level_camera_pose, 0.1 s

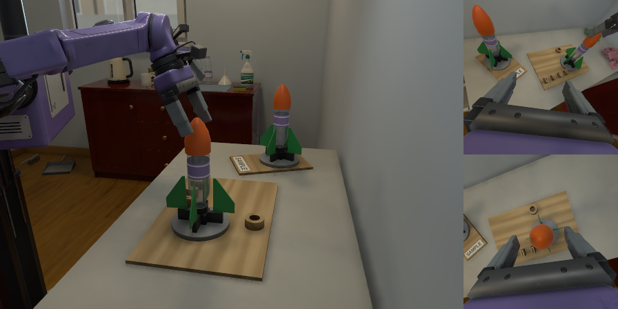R -80 218 760, 41 90 -14, -33 0 -95, 91. L -139 176 1178, 53 61 -59, -69 -10 -72, 94. Base. Camera 486, 0 36 93, 100 0 0
R480554440541590486467500405091 L465544545553561441431490428094 B500500500

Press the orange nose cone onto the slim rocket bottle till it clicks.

R476544441541590486467500406093
